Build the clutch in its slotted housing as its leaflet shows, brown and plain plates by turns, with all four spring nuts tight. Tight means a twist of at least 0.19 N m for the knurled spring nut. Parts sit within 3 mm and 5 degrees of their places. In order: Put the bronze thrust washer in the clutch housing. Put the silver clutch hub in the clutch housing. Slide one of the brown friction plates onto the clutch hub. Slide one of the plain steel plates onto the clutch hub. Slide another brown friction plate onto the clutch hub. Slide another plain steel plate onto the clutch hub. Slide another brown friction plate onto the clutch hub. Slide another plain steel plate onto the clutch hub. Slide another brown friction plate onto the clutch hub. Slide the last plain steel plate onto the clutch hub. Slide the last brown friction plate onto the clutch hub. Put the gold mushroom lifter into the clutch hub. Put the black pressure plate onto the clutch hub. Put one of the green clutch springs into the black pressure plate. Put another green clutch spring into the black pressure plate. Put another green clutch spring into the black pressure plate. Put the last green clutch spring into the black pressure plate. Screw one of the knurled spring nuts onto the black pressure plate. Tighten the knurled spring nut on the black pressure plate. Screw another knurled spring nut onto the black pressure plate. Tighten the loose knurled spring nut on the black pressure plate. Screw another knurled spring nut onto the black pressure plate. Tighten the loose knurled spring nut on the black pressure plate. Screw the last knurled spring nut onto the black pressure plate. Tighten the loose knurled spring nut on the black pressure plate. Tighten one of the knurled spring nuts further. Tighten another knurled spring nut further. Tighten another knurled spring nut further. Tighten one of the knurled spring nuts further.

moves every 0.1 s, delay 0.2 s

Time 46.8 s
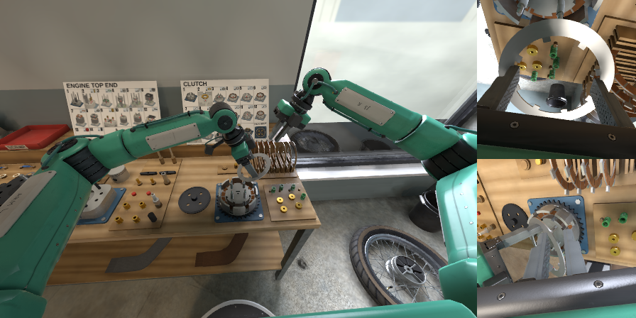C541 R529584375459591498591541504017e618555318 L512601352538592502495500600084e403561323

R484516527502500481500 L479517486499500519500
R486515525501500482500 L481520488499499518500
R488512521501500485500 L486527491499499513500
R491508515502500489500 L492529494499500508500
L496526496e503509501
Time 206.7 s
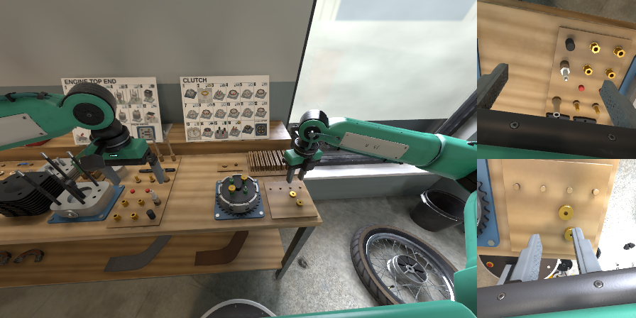C540 R552611346499600500588501547036e636559304 L431585324500600500400500495109e351536276

R501526500501468499500
R500514498500482500500
hold
hold
hold
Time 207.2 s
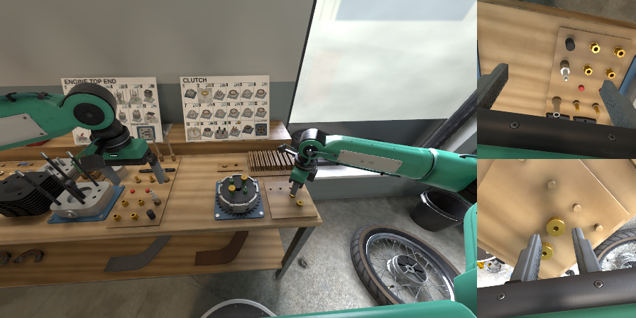C541 R554623346500600500556500583036e637563303 L431585324500600500400500495109e351536276

hold
hold
hold
R499499500
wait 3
R499505499e498498502 Le500496502
R499511499
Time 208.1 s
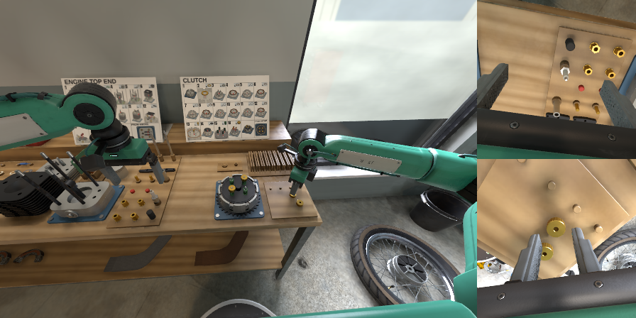C541 R554623346500600500557500582036e636563303 L431585324500600500400500495109e352536275

R499516500
R500518499
R500512499
R500506499
R500502499
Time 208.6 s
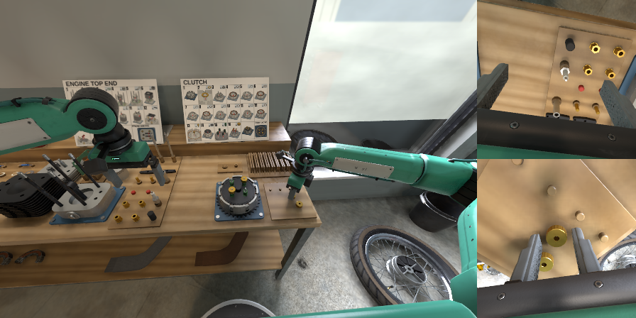C541 R553632346500600500557500582036e636567303 L431587324500600500400500495109e351537276

hold
hold
R500499499500500500474
hold
hold
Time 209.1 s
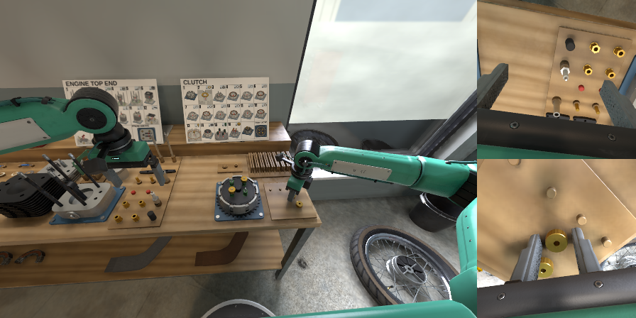C541 R553633346500600500557500582033e636567303 L431587324500600500400500495109e351537276

hold
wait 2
R500490499
R500480499500497500500
R500469499500486500500
R498462499500473500500
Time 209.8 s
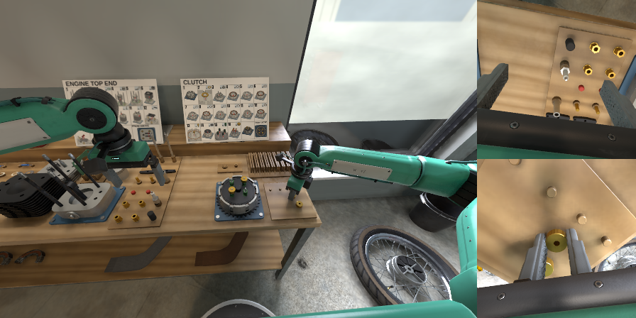C541 R553629346500600500555500583023e636566303 L431587324500600500400500495109e351537276

R493459500500461500500
R486462500500452500500e490483512
R475470501500448500500e481486519
R466481502500448500500e473492525
R460491502500448500500e469495527
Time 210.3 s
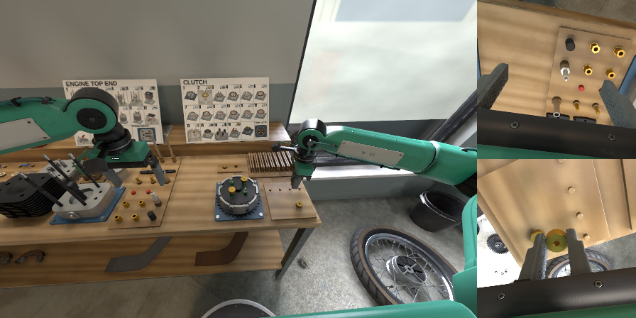C541 R549612347500600500493500600023e632558308 L431587324500600500400500495109e351537276

R458495502500447500500
R458498502500447500500
R458499501500448500500
R458499501500448500500
R459499502500447501500
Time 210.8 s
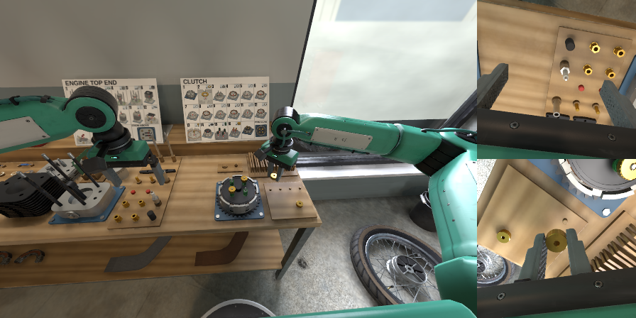C541 R527607348500600500412500548023e614556322 L431586324500600500400500495109e352536276

R459499502500447501500e462501518
R459499502501448500500e462497516
R459500501501448500500
R462500501500449500500
R472501501500456501500
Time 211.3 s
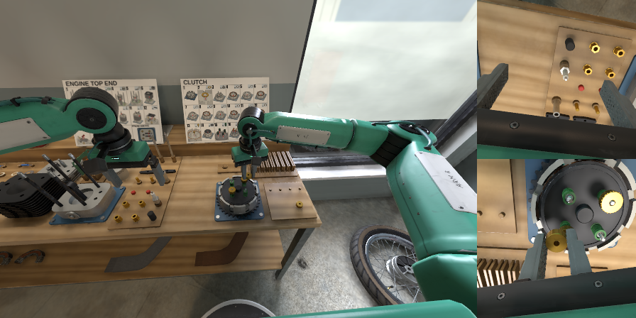C541 R504607350500600500412500453023e593556331 L431587324500600500400500495109e352537275

R484503500500466501500
R494502500500481500500
R499499499501494500500
hold
R501499499
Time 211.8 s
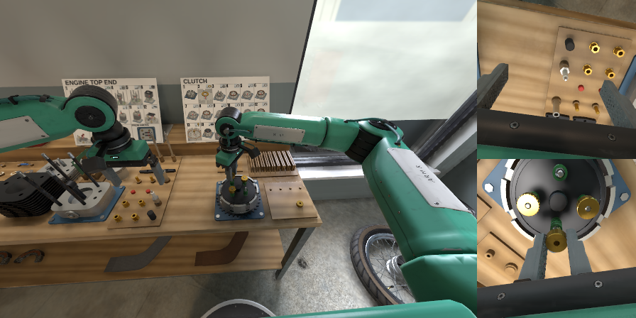C541 R493608350500600500456500410023e585557334 L431586324500600500400500495109e352536275

hold
hold
hold
R502499499
hold
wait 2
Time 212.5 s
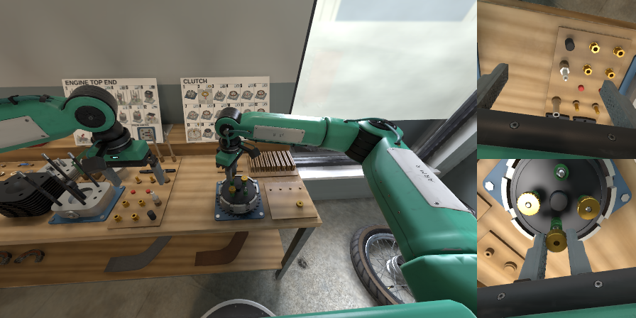C541 R493608350500600500455500411023e585557334 L431586324500600500400500495109e352536275

R501500499500495500500
R501502499500491500500
R502506499500491500500
R502509499500492500500
R501509499
R501507499
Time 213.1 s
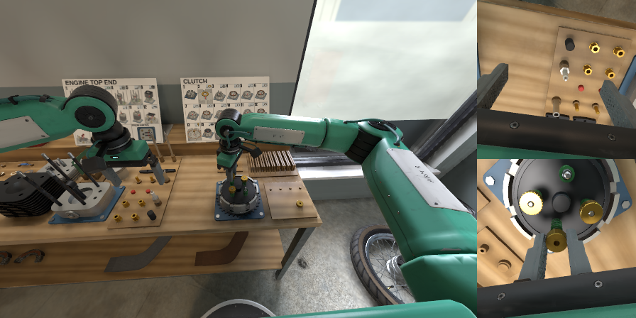C541 R493611350500600500467500406023e585558334 L431586324500600500400500495109e352536275

R501503499
hold
hold
R501500500501523500500
R501500500501546500500
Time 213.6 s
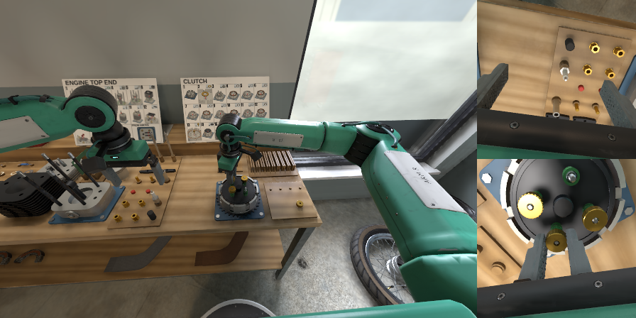C541 R493613350500600500464500407023e585559334 L431586324500600500400500495109e352536275

R501500500501554500500
R502500500501555500500
R502500500501555500500
R502500500501555500500
R502500500501556500500e500497500
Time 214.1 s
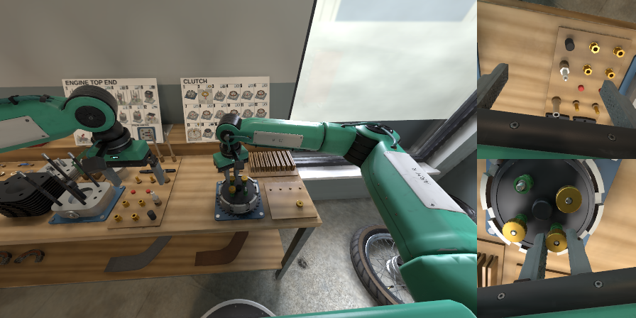C541 R493613350500600500402500482023e585560334 L431586324500600500400500495109e352536276

R502500500501556500500
R502500500501555500500
R502500500501555500500
R502500499501555500500
R502500499501555500500
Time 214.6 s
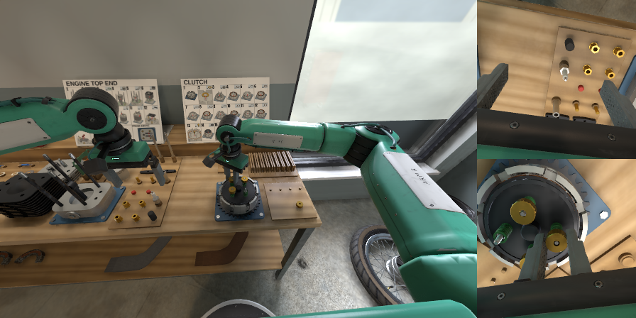C541 R493614350500600500436500576023e585561334 L431587324500600500400500495109e352537276

R502500499501556500500
R502500499501556500500
R502500499501555500500
R502500499501555500500
R502500499501555500500
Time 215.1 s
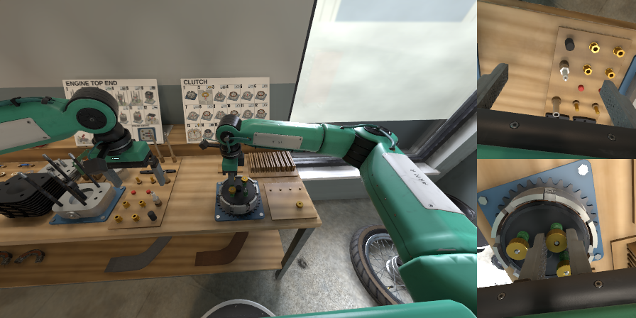C541 R493614350500600500534500594023e585562334 L431587324500600500400500495109e352537276

R502500499501555500500
R502500499501555500500
R502500499501555500500
R502500499500555500500e500500500
R502500499500556500500
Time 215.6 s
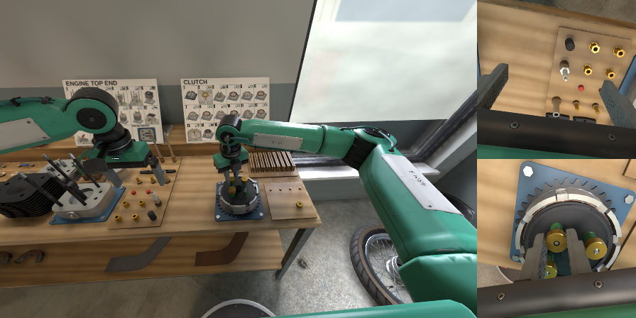C541 R493614350500600501596500528023e585563334 L431587324500600500400500495109e352537275

R502500498501556500500
R502500498501555500500
R502500499500555500500
R501500499500555500500
R501500499500555500500
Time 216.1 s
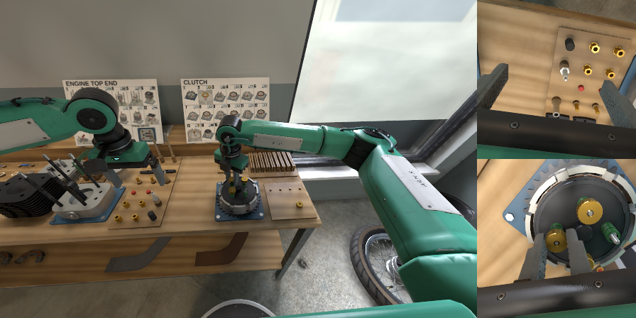C541 R493614350500600500572500431023e585564333 L431587324500600500400500495109e352537275

R501500499501551501500
R501500499501532500500
R501500499500512500500
hold
hold
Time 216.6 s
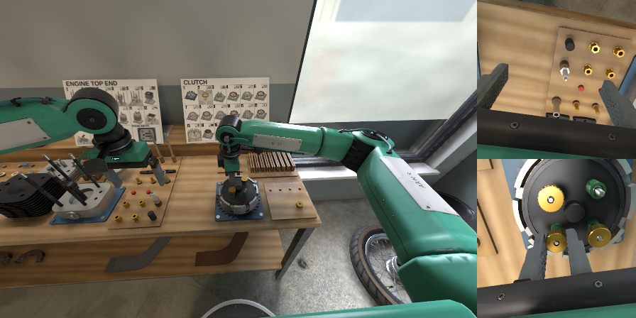C541 R493614350500600500510500400023e585565334 L431587324500600500400500495109e352537276

R501500499501499500515
R501500499501499500507
R501500499500500500500
hold
R501499499500496500500
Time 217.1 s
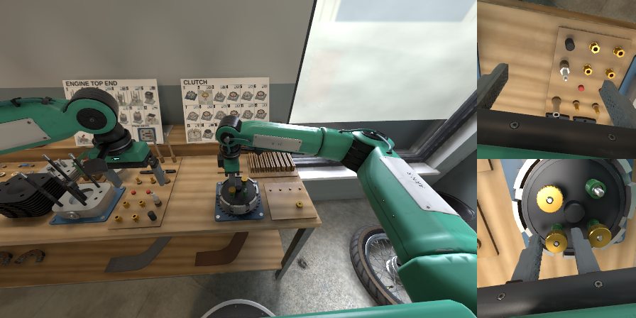C541 R493614350501600501510501400030e585565333 L431587324500600500400500495109e352537275

R501499499500476500500
R501499499500456500500
R501499499500447500500
R501499499500445500500
R501499499500445500500
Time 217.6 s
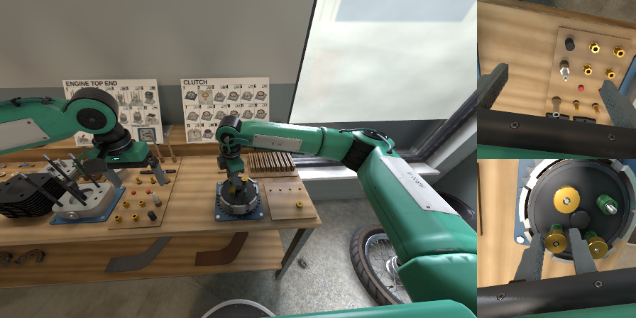C541 R493614350501600501561500420030e585564333 L431587324500600500400500495109e352537275

R501499499500445500500e501496500
R501499499500445500500
R501499500500445500500
R501499500500445500500
R501499499500444500500
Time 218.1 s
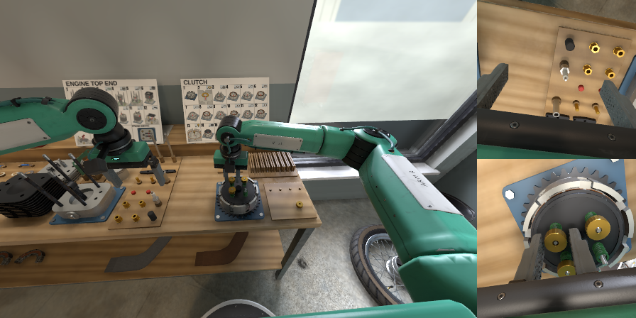C541 R493614350500600501599500512030e585563334 L431587324500600500400500495109e352537275

R501499499500444500500
R501499499500445500500
R501499499500445500500
R500499499500445500500
R500499499500445499500
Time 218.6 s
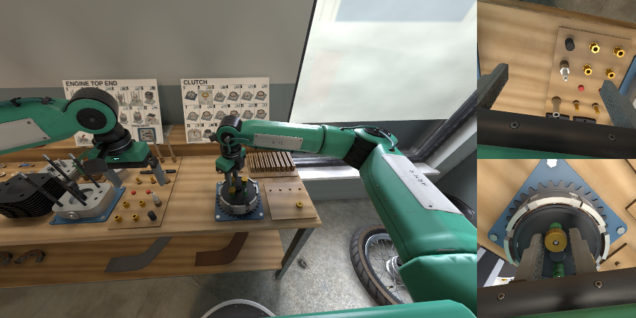C541 R493614350500600501538500592030e586562333 L431587324500600500400500495109e352537275

R501499499500445499500
R501499499500445500500
R501499499500445500500
R501499499500445500500
R501499499499445500500
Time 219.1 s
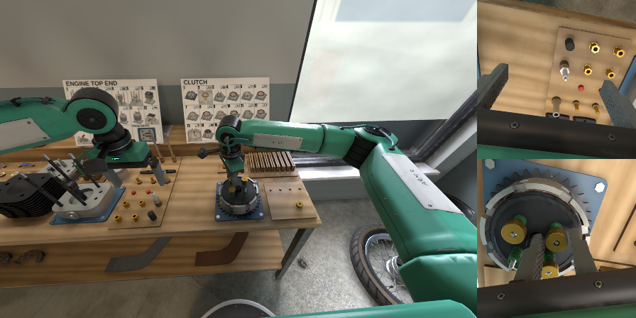C541 R493614350500600501440499580030e585562334 L431587324500600500400500495109e352537275

R501499500499444500500
R501499500500444500500
R501499499500445500500
R501499499500445499500
R501499499500445499500e497496501
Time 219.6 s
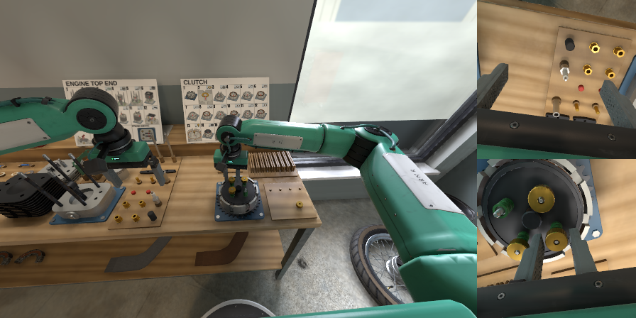C541 R493614351500600500401500487030e585561334 L431587324500600500400500495109e352537275

R501499499500445500500
R501499499500445500500
R501498499500452500480
R501499499500491500500
R501499499500533500500
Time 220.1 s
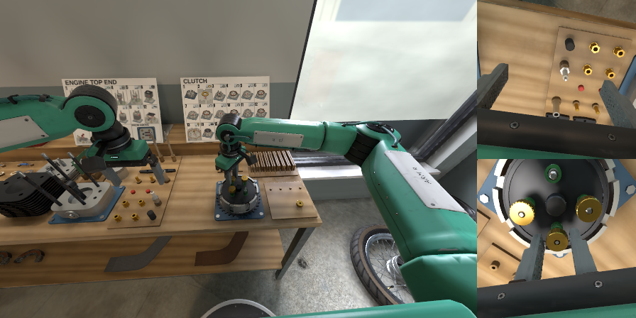C541 R493613350500600500458500409025e585559334 L431586324500600500400500495109e352536275

R501499500501552500500
R501499500501555500500
R501499500500556501500
R501499500500556501500
R501499499501555500500
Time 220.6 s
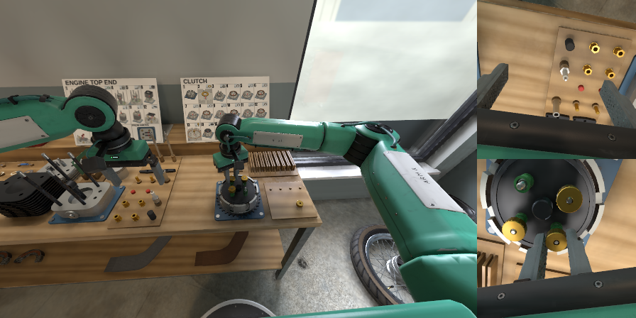C541 R493613351500600500404500472023e585560334 L431586324500600500400500495109e352536275

R501499499501555500500
R501499500501555501500e500498500
R501500500501555501500
R501500500501555501500
R501500500501556501500
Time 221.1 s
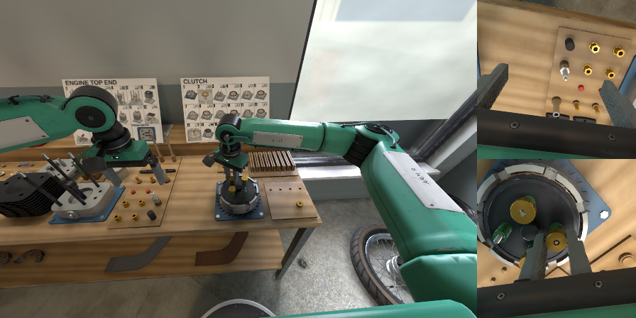C541 R493613350500600500428500569023e585560334 L431587324500600500400500495109e352536276

R501500500501556500500
R501499500501555500500
R501499500501555501500
R501499500501555501500
R501499500501555500500
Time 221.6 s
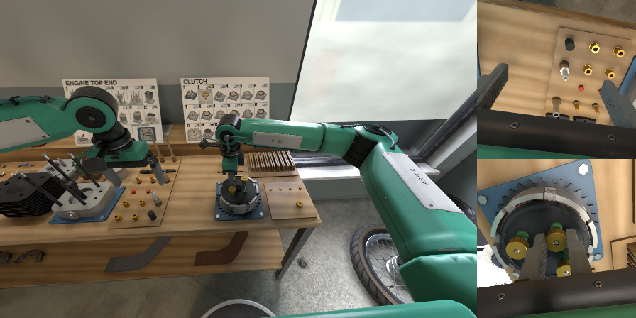C541 R493613350500600500524500597023e585561334 L431587324500600500400500495109e352536276

R501499500501556500500
R501499500501556500500
R501499500501555500500
R501499500501555500500
R501500500501555500500
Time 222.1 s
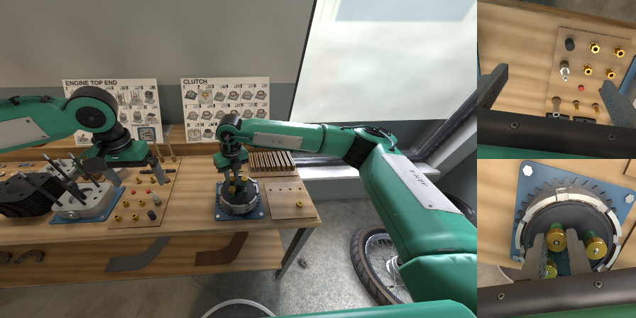C541 R493613350500600500596500528023e585562334 L431587324500600500400500495109e352536276

R501499500501555500500
R501499500501555500500
R501499500501556500500e500499500
R501500500501556500500
R501500500501555500500
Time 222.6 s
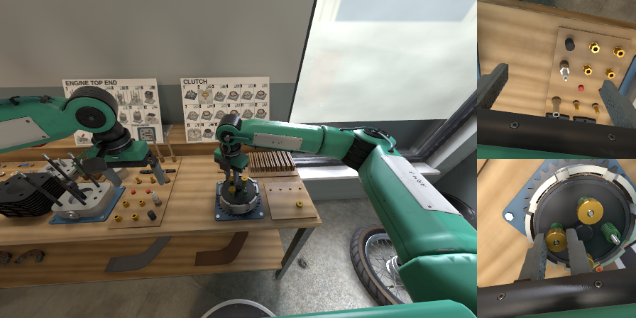C541 R493614350500600500572500431023e585563334 L431587324500600500400500495109e352537276

R501500500501551500500
R501500500501532500500
hold
R501499500501502500500
hold
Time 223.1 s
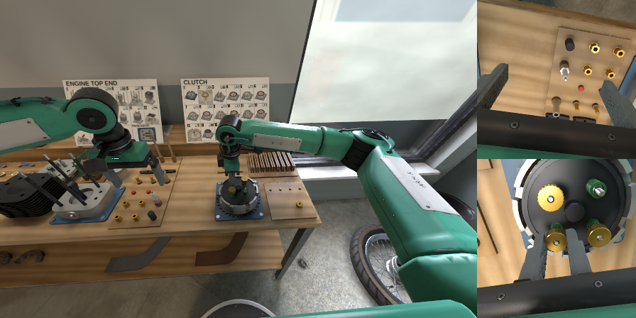C541 R493614351500600500510500401023e585564334 L431587324500600500400500495109e352537276

hold
R501499500501499500515
R501499500501499500507
hold
R501500498
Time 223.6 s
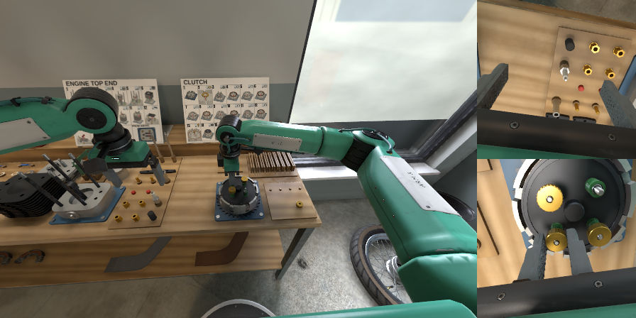C541 R493614351500600501510501400038e585564334 L431587324500600500400500495109e352537275

hold
hold
hold
hold
R501499499500496500500
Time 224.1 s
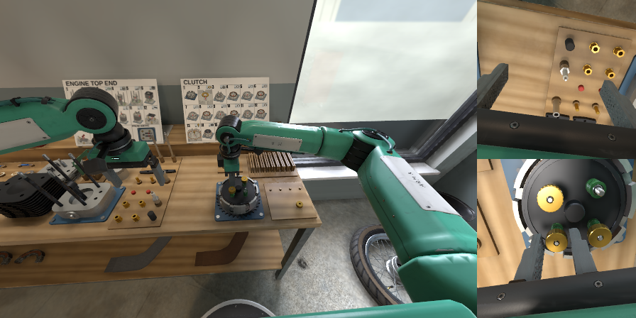C541 R493614350500600501510501401030e585564334 L431587324500600500400500495109e352537275

R501499499500477500500
R501499499499456500500
R501499499499447500500
R501499500500445500500
R501499500501445500500
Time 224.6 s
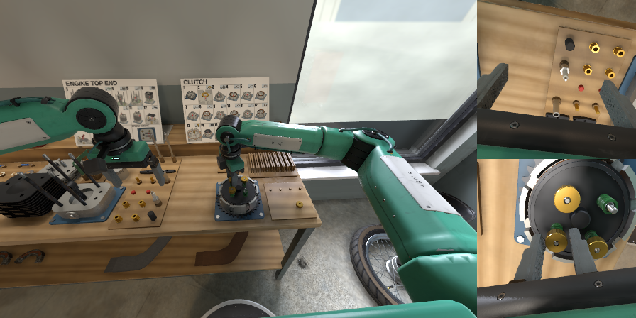C541 R493614350500600500568500427030e585564334 L431587324500600500400500495109e352537275

R501499499500445500500
R501499499500444500500
R501499499500444500500
R501499499500445500500
R501499499500445500500
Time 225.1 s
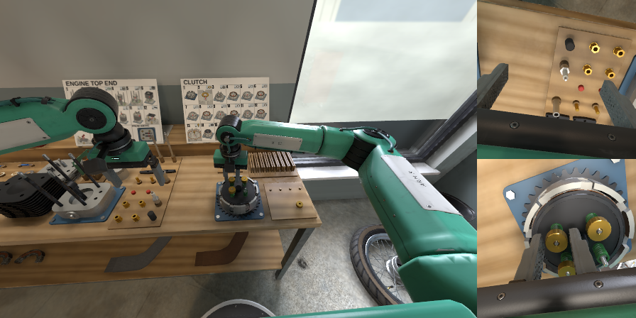C541 R493614351500600500597500523030e585563334 L431587324500600500400500495109e352537275

R501499499500445500500e500496500
R501499499500445500500
R501499499500445500500
R501500499500445500500
R501499499500445500500
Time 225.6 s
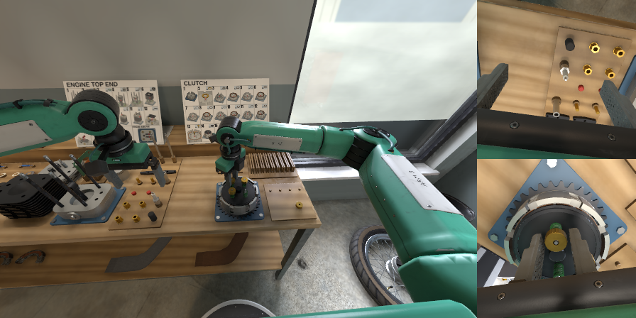C541 R493615350500600500539500592030e585563334 L431588324500600500400500495109e352537276

R501499499500445500500
R501499499500445500500
R501499499500445500500
R501499499500444500500
R501499499500444499500
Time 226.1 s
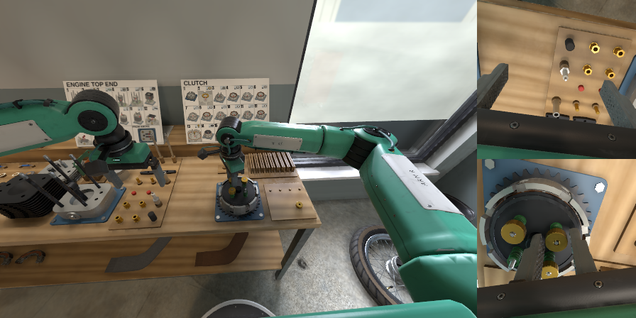C541 R493615350500600501440500580030e585562334 L431588324500600500400500495109e352537275

R501499499500445499500
R500499499500445500500
R501499499500445500500
R501499499500445500500
R501499499500445499500
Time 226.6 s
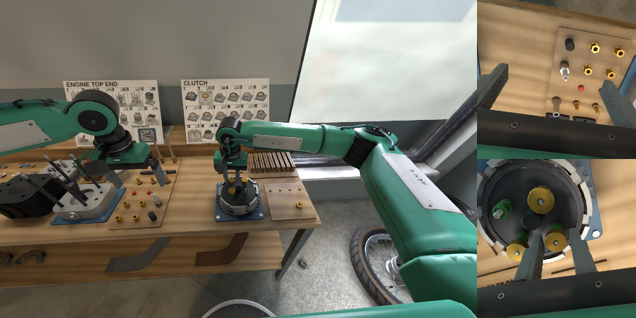C541 R493615350500600501401500487030e585562334 L431588324500600500400500495109e352537275

R501499499500445499500
R501499499499445499500
R501500500499452500480
R501500499500491500500
R501499499501533500500
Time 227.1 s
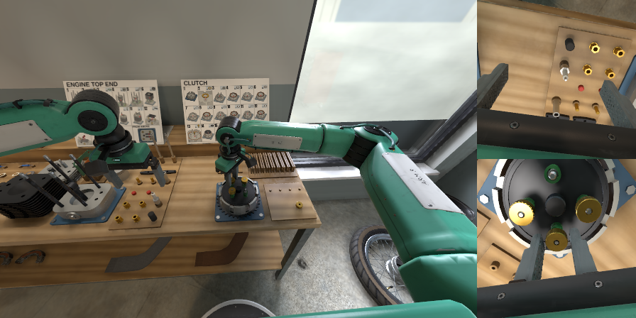C541 R493615351500600500459500409024e585561334 L431588324500600500400500495109e352537276

R501499499501552500500
R501499499500555500500
R501499499500555501500
R501499499501555500500e501499500
R501499499501556500500
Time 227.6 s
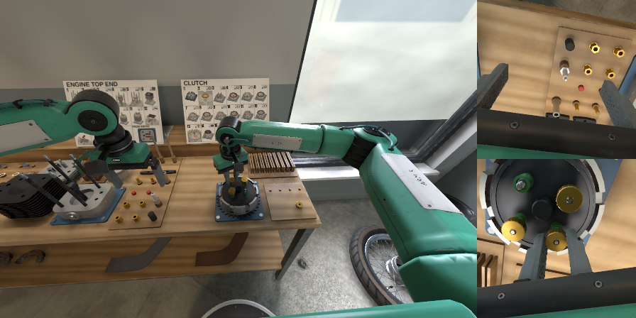C541 R493615350500600500404500472024e585562334 L431588324500600500400500495109e352537275

R501499499501556500500
R501499499501555501500
R501499499501555501500
R501499499500555501500
R501499499500555501500
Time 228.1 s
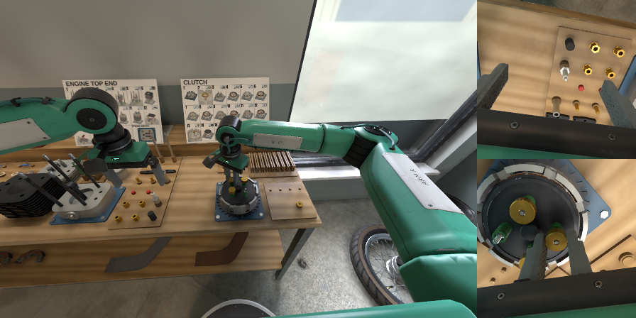C541 R493614350500600501428500569024e585561334 L431587324500600500400500495109e352537275

R501499499501555501500e500500500
R500499499501555500500
R500499500501556500500
R501499500501556501500
R501499500501555501500
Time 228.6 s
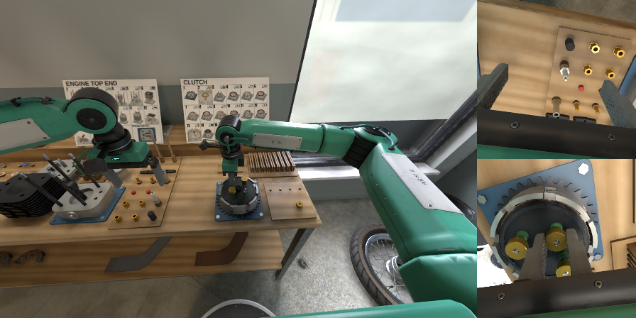C541 R493614350501600500524500597024e585562334 L431587324500600500400500495109e352537275

R501499500501555500500
R501499500501555500500
R501499500501555500500
R501499500501556500500e500499500
R501499500501556500500
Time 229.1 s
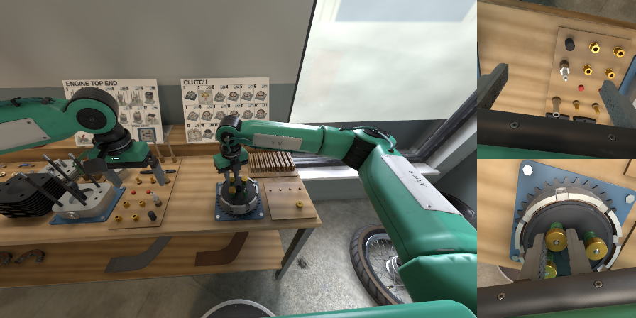C541 R493614350500600500596500528024e585563334 L431587324500600500400500495109e352537276

R501499500501555500500
R501499500501555500500
R501499500501555500500
R501499500501555500500
R501499500501556500500
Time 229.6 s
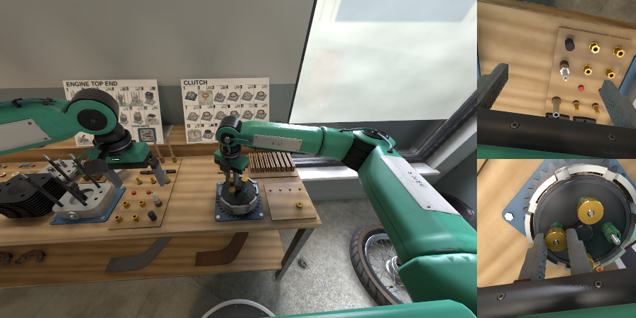C541 R493615350500600500572500431024e585564334 L431588324500600500400500495109e352537276

R502499500500552500500
R502499500500532500500e501499500
R502499500501511500500
hold
hold
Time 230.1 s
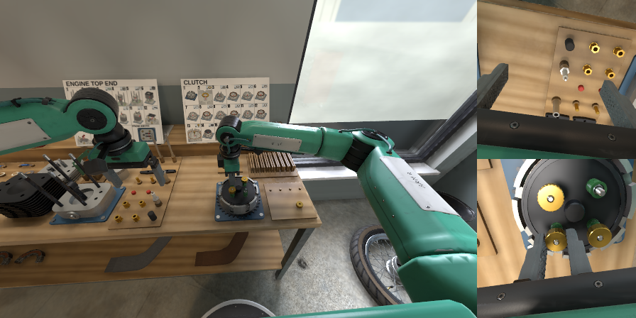C541 R493614350500600500510500400024e585564334 L431587324500600500400500495109e352537276

R501499500500500500515
R501499500500500500506
R502498499
R503490498
R506482497501497500506
